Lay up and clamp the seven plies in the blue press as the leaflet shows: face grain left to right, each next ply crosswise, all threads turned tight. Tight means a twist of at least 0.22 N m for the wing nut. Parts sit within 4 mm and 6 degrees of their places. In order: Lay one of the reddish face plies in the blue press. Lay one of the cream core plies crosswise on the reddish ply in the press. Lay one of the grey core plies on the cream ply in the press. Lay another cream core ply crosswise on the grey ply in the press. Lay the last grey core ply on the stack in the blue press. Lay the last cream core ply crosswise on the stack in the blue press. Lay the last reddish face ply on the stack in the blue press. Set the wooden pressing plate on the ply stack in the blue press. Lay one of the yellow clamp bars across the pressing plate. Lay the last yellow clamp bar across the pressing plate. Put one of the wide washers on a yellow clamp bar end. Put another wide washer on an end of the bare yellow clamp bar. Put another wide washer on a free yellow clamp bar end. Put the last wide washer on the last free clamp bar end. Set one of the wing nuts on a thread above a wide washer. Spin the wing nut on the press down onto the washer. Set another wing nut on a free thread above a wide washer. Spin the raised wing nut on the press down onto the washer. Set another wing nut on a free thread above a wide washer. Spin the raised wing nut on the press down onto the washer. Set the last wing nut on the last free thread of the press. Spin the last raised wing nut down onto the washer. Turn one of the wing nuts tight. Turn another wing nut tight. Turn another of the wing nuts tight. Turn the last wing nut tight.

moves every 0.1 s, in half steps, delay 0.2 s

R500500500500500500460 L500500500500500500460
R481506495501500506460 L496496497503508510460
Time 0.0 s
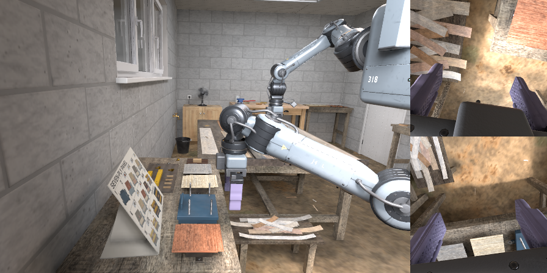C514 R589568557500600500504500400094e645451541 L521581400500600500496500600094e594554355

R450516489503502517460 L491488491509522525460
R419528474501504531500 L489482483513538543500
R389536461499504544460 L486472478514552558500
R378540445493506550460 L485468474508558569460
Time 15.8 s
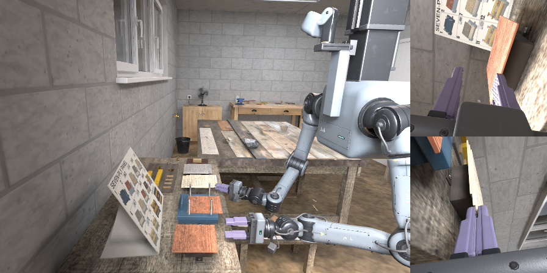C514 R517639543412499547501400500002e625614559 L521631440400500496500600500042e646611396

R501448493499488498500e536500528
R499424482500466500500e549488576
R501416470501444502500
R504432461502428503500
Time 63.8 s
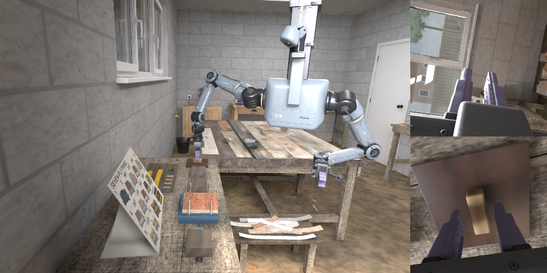C514 R489643655500600500500500600042e513505677 L637616509462501408500600501020e734596584

hold
hold
R500500500500500500460
R500500500500500500460
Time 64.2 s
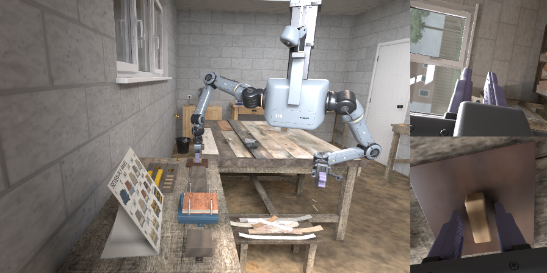C514 R489646655500600500500500600042e511507676 L637616509462501408500600501020e734596584

R500500500500500500460
R500500500500500500462
hold
hold
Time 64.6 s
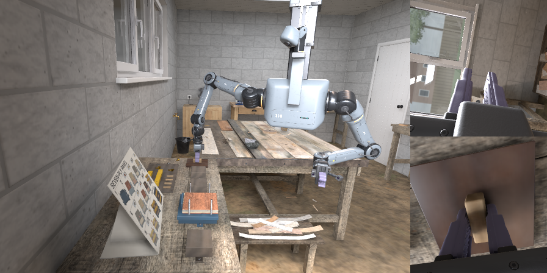C514 R489646655500600500500500600022e511507676 L637616509462501408500600501020e734596584

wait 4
R500476500
R500452491500498500500e528470514
R501432461500488500500
R503422423499478498500
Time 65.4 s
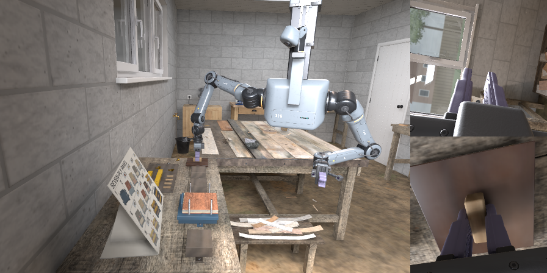C514 R489642654500600500500500600022e512506677 L637616509462501408500600501020e734596584

R505430394500470500500
R506446380500464500500e477500479
R508460374499462498500e459522472
R508466370500462500500e447534463
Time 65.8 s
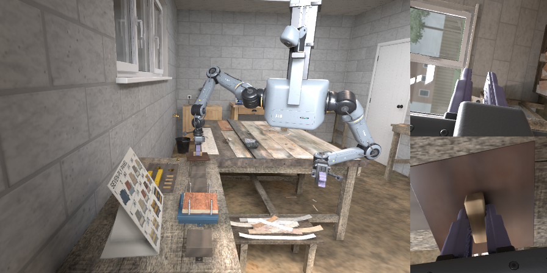C514 R490627636499600500482500598022e515499676 L637616509462501408500600501020e734596584

R507472368500462500500e439546452
R507476368500462500500e435558445
R506478366498460501500
R506480366498460501500
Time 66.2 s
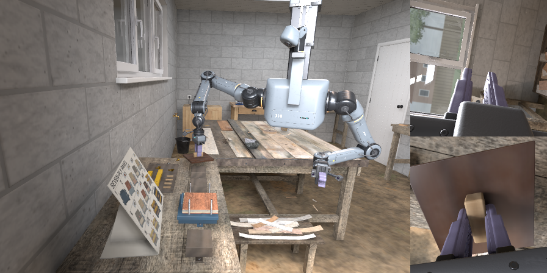C514 R491620608500600501454499589022e504506668 L637616509462501408500600501020e734596584

R507484365500460500500
R508486374500464500500
R506490416499476498500
R502496462500488500500
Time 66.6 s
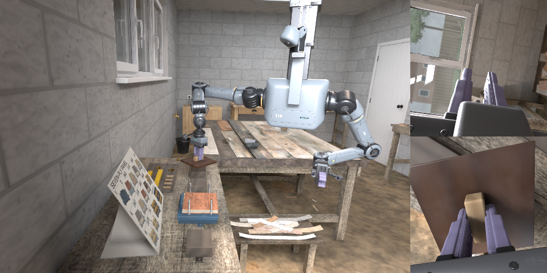C514 R493616579500600500429500571022e490523651 L637616509462501408500600501020e734596584

R499500487500494500500
R501500486500496500500
R504498482500496500500e495498482 Le502500499
R501496481500496500500e493490483
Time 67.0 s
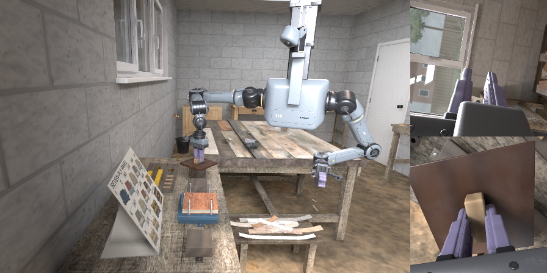C514 R494615570500600500423500564022e486533640 L637616509462501408500600501020e734596584

R498494480498494501500e495488482
R498496480500494500500e496492480 Le498498501
R499498482500496500500
R500496484500496500500
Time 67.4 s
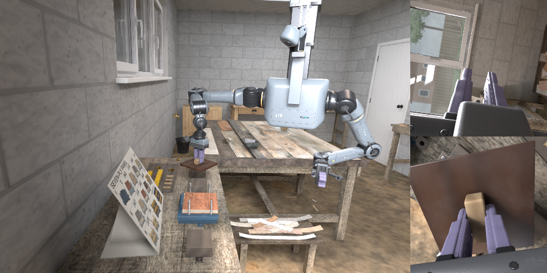C514 R494615566500600500421500561022e485532637 L637616509462501408500600501020e734596584

R502498483500494500500
R501498481500494500500
R499496482500496500500
R500496484500496500500e497492483 Le500502500
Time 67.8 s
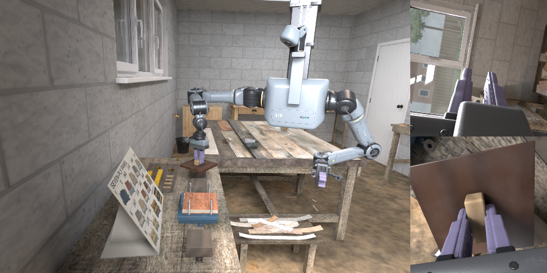C514 R494615562500600500418500558022e485532633 L637616509462501408500600501020e734596584

R500498484498494501500
R501496472498492501500
R506496428500480500500e493494426 Le500502500
R508494383500466500500e496478378 Le500502500
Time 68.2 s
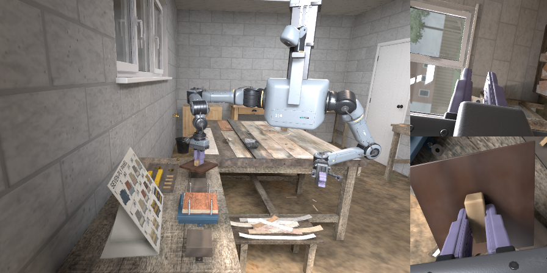C514 R494614558500600499416500554022e484532629 L637616509462501408500600501020e734596584

R508492363500460500500e507458361 Le502500499
R507492365500460500500e522444362
R507496368498460501500e535448366
R505500369498462501500e545470372
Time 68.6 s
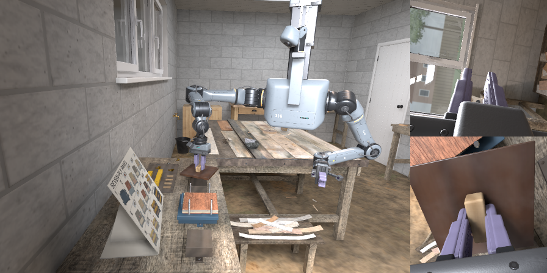C514 R496614534501600500405500532022e484527607 L637616509462501408500600501020e734596584

R505506374498464501500e554492379
R508512390498468501500
R507520430498478501500
R504524470500490500500
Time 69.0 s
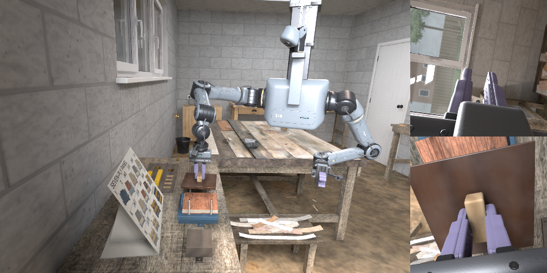C514 R497614506500600500400500504022e494520578 L637616509462501408500600501020e734596584

R499518494
hold
R500502500500500500500
hold
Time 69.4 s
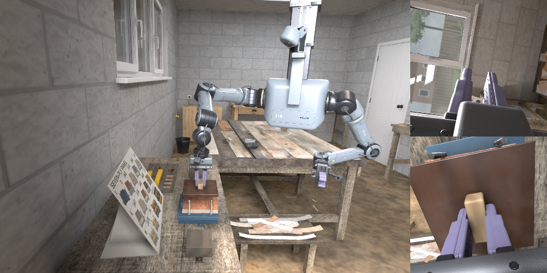C514 R498618499500600500400500496022e500522568 L637616509462501408500600501020e734596584

hold
hold
R500512500
R501524502
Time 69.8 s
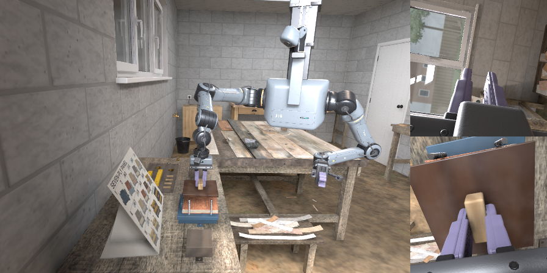C514 R498618499500600500400500496022e500523568 L637616509462501408500600501020e734596584

R501532502
R500532500
R499530498
R499526498
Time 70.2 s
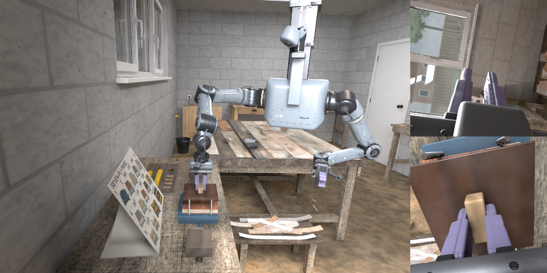C514 R498624499500600500400500496022e500525567 L637616509462501408500600501020e734596584

R500522500
R498516501
R498514501
R500512500
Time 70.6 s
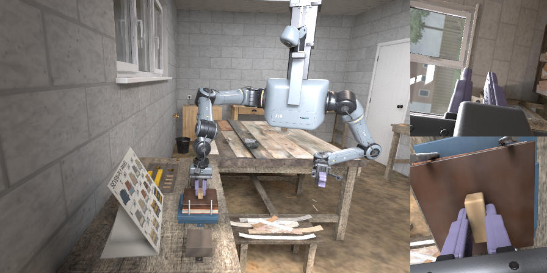C514 R498630499500600500400500496022e500529566 L637616509462501408500600501020e734596584

hold
R500500500
hold
hold
R500500500500500500510
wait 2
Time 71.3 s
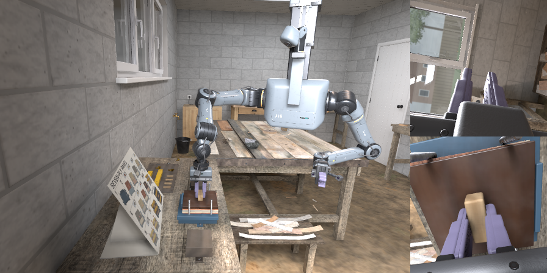C514 R498632499500600500400500496022e501530566 L637616509462501408500600501020e734596584

hold
hold
hold
R500488500
R500470500
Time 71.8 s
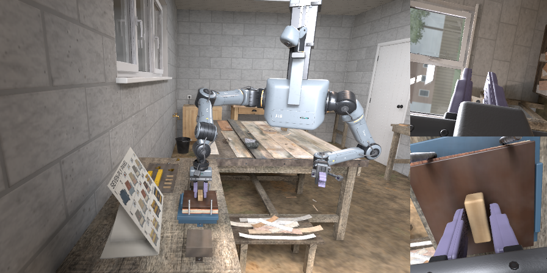C514 R498632499500600500400500496032e501530566 L637616509462501408500600501020e734596584

R494454506
R484448520
R467454544500498500514
R442468573
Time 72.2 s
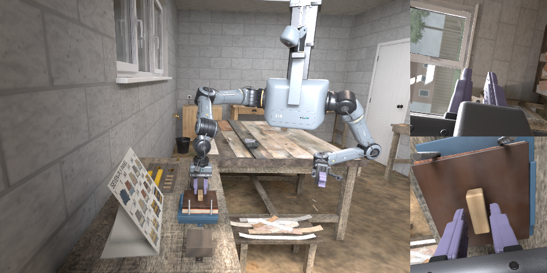C514 R497626499500600500400500496032e500527567 L637616509462501408500600501020e734596584

R429486594
R424498602e459494594
R424506602e466498592
R425512599e473504588
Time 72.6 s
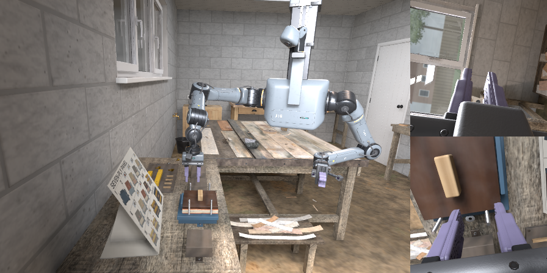C514 R486619514500600499400500496046e491522583 L636616509462501408500600501020e734596584

R425516599e480508584
R425518599e485510579
R425520599500498500500e490512577
R425522599e494516572
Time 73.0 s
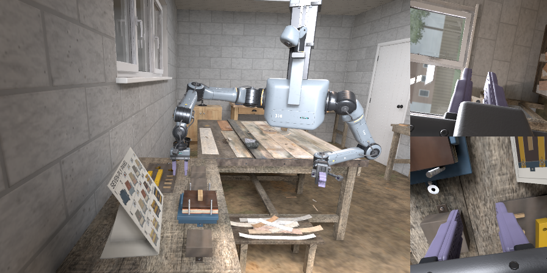C514 R470621536500600499400500495046e485523602 L637616509462501408500600501020e734596584

R425526599e496526566
R426528596
R427534595
R429538594
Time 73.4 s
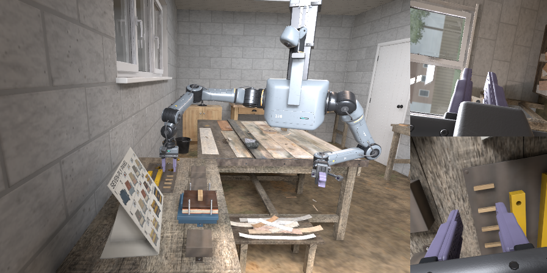C514 R453626558500600499400500494046e483527619 L637616509462501408500600501020e734596584

R441536579
R458534553
R478526526502498499500
R491514509
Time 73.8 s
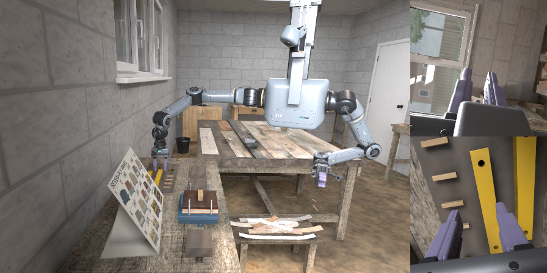C514 R438634578500600499400500495046e484531626 L637616509462501408500600501020e734596584

R497502502501500502500
hold
R500500500
hold
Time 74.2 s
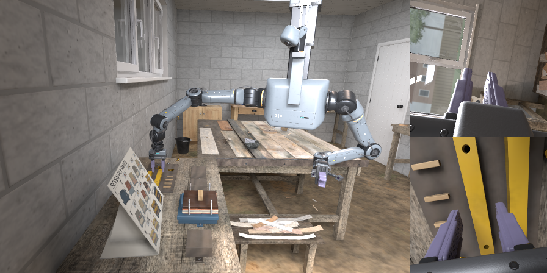C514 R435637581500600500400500494046e483532624 L637616509462501408500600501020e734596584

hold
R502516499e502516499
R502534499
R503538501
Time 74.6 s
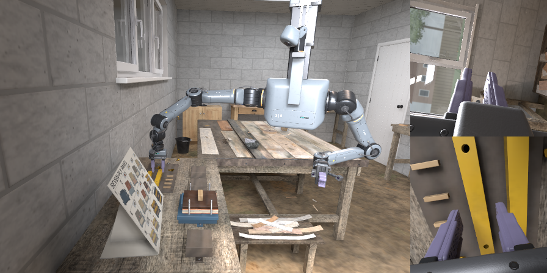C514 R435637581500600500400500494046e483532625 L637616509462501408500600501020e734596584

R501532497
R498526501
R500522500
R500512500
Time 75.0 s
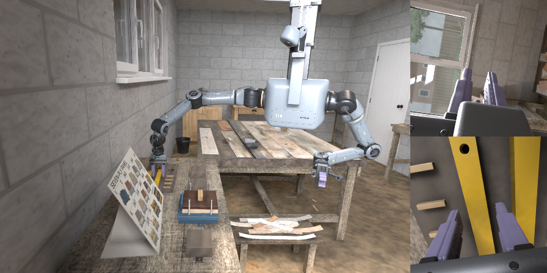C514 R435644581500600500400500494046e483536622 L637616509462501408500600501020e734596584

R500504500
hold
R500500500498500501460
R500500500498500501460
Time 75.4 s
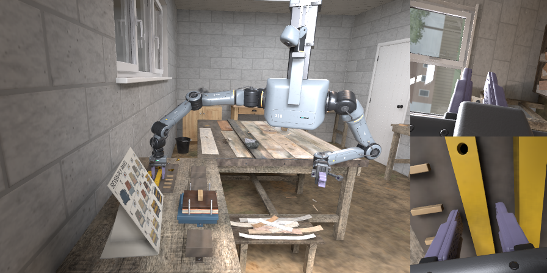C514 R435648581500600500400500494046e483537621 L637616509462501408500600501020e734596584

R500500500500500500460
hold
R500500500500500500470
hold
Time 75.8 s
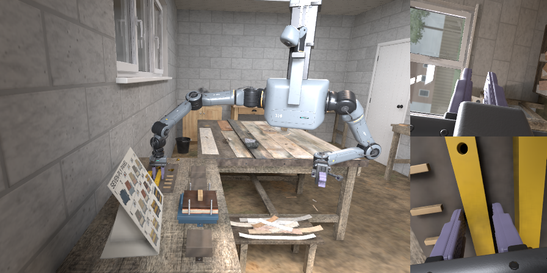C514 R435648581500600500400500494030e484537621 L637616509462501408500600501020e734596584

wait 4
R502480499
R505460493
R520450462
R540448428
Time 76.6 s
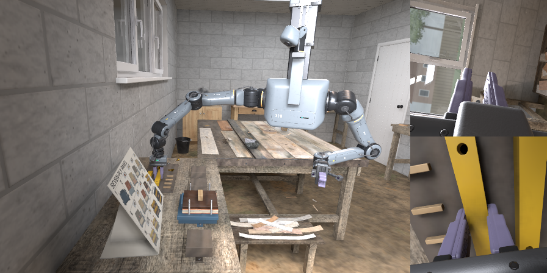C514 R435646581500600500400500494026e483536622 L637616509462501408500600501020e734596584

R558450403
R566456392
R567460390501502497500
R567462390
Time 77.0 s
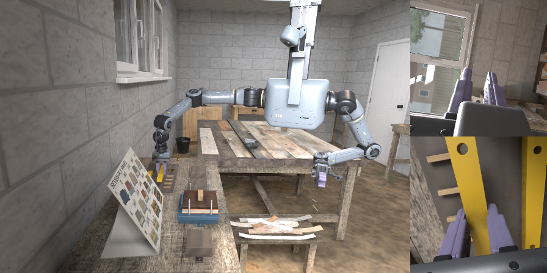C514 R443635568499600500400499494026e483533621 L637616509462501408500600501020e734596584

R568464389e505484426
R570466388e512482418
R567466387
R567470387
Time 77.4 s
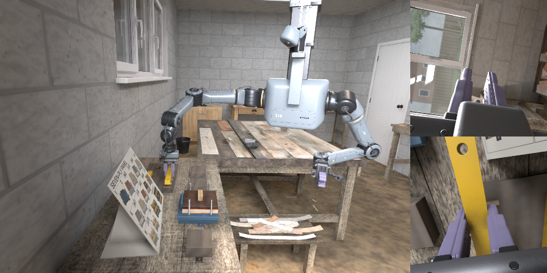C514 R458627544500600500400500495026e484530606 L637616509462501408500600501020e734596584

R568474389498502501500
R568476389e541480404
R564482393e549482399 Le500498500
R557490404e551496410
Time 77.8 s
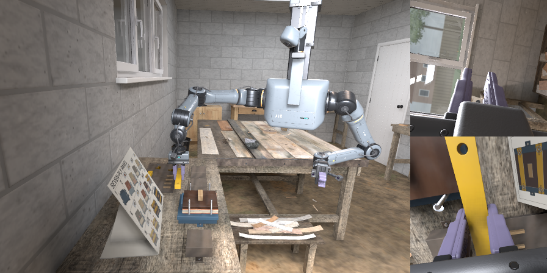C514 R473621519500600500400500496026e489528587 L637616509462501408500600501020e734596584

R539508439
R518520474
R503514494
R499506498
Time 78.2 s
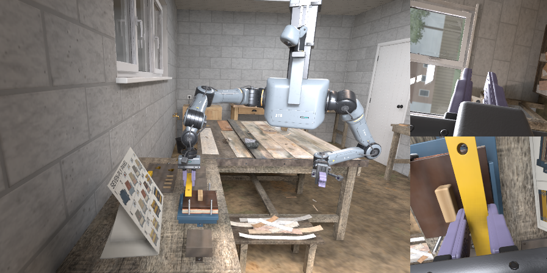C514 R486620499500600500400500496026e499527568 L637616509462501408500600501020e734596584

hold
hold
hold
hold
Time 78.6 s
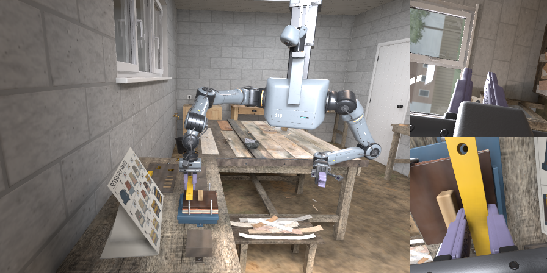C514 R486622498500600499400500496026e500528567 L637616509462501408500600501020e734596584

hold
R499500498
R499504498
R500508500
R500510500
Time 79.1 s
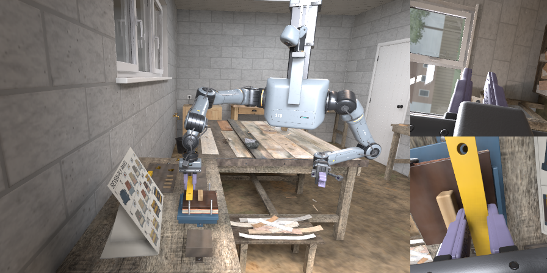C514 R486622498500600499400500496026e500528567 L637616509462501408500600501020e734596584

R500510500
R500508500
R498508501
R497510499
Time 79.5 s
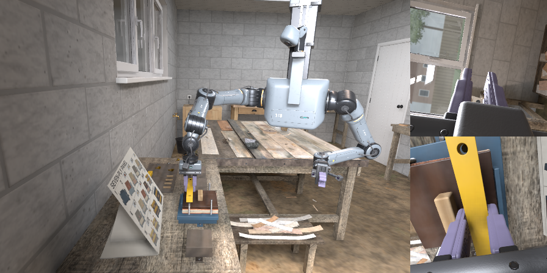C514 R486625498500600499400500496026e500530566 L637616509462501408500600501020e734596584

R499510498
R500510500
R500510500
R500510500
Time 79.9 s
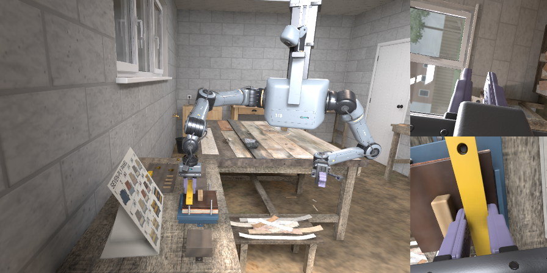C514 R486627498500600499400500496026e501531566 L637616509462501408500600501020e734596584

R500508500
R500508500
R500510500
R499510498
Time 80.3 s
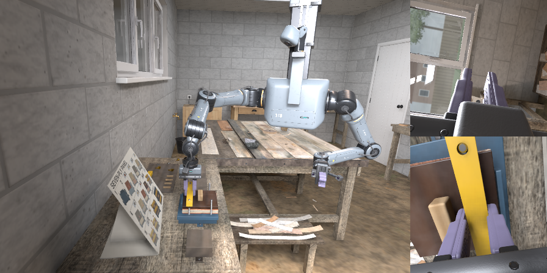C514 R486630498500600499400500496026e501532566 L637616509462501408500600501020e734596584

R499510498
R500506500
R498502501
hold
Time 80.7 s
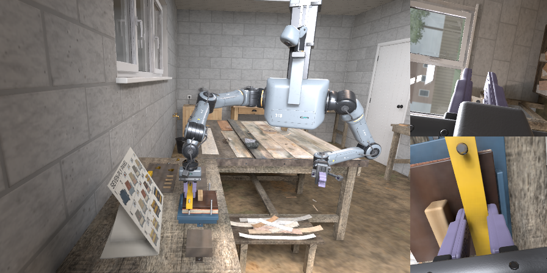C514 R486632498500600499400500496026e501534565 L637616509462501408500600501020e734596584

hold
hold
R500500500500500500510
hold
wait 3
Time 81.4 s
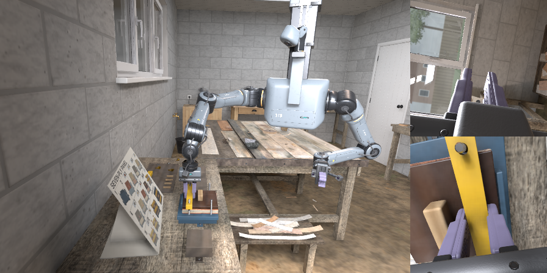C514 R486632498500600499400500496026e501534565 L637616509462501408500600501020e734596584

hold
R500490500
R502468499
R494452506
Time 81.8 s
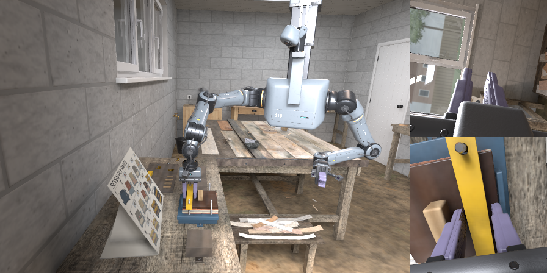C514 R486632498500600499400500496036e501534565 L637616509462501408500600501020e734596584

R479446521
R459456546500500500510
R434476575
R418496599502502499500
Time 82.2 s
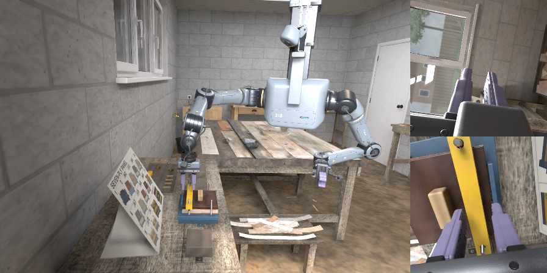C514 R483622501500600499400500496036e499529569 L637616509462501408500600501020e734596584

R412510604
R411518602
R412522601
R412524601
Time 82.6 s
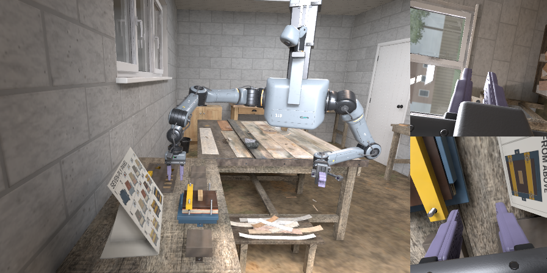C514 R465622522500600499400500497046e489527585 L636616509462501408500600501020e734596584

R410528601
R411530600
R412530601501502502500
R414532601
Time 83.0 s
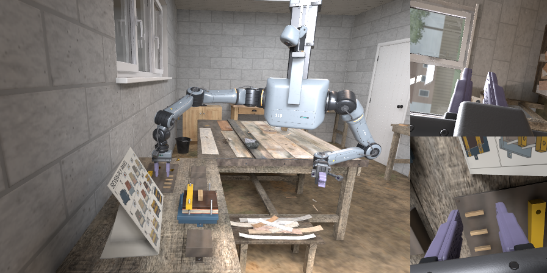C514 R446627544501600500400500497046e485530599 L637616509462501408500600501020e734596584

R413532599
R422528587
R442522564
R464516538
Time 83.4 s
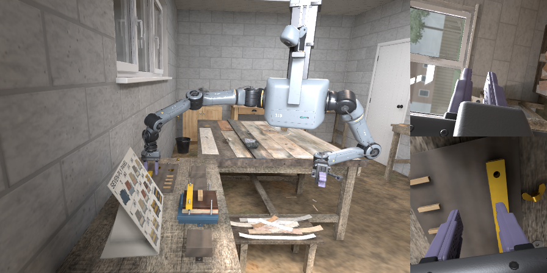C514 R427634567500600500400500498046e484534604 L637616509462501408500600501020e734596584

R485508518
R496502505
R498500501
hold
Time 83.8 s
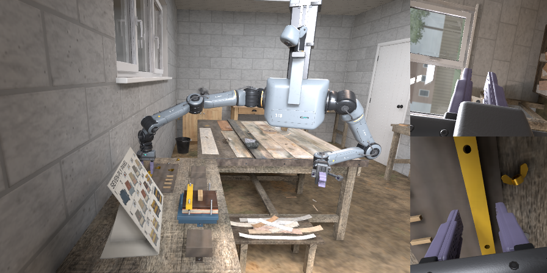C514 R420637574500600500400500497046e485539601 L637616509462501408500600501020e734596584

hold
R502518499
R500534500
R502538499
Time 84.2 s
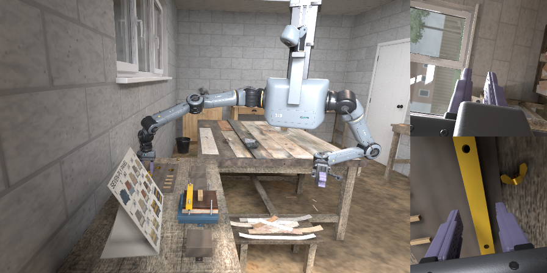C514 R420637574500600500400500498046e485539601 L637616509462501408500600501020e734596584

R502532499
R498528501500500500500
R500522500
R500512500
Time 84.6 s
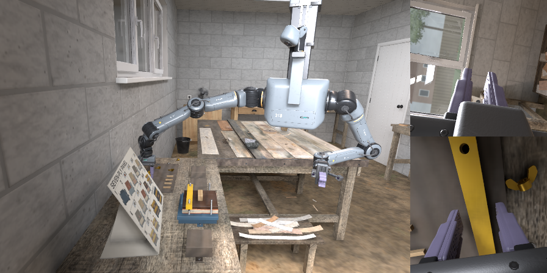C514 R420645574500600500400500498046e487545598 L637616509462501408500600501020e734596584

R499504498
hold
R500500500500500500460
R499500503500500500460
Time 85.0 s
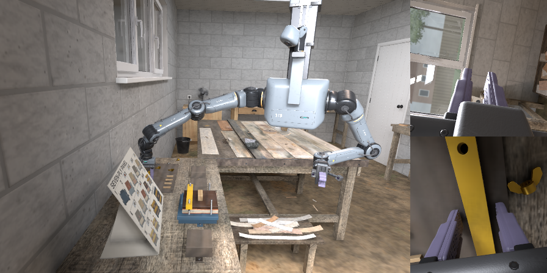C514 R420648574500600500400500497046e488548596 L637616509462501408500600501020e734596584

R498500501500500500460
R500500500500500500460
hold
hold
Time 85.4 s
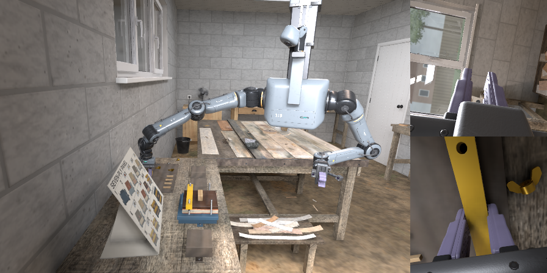C514 R420648574500600500400500497026e488548596 L637616509462501408500600501020e734596584

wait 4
R503480501
R508462502
R531448499
R562438488e477440602
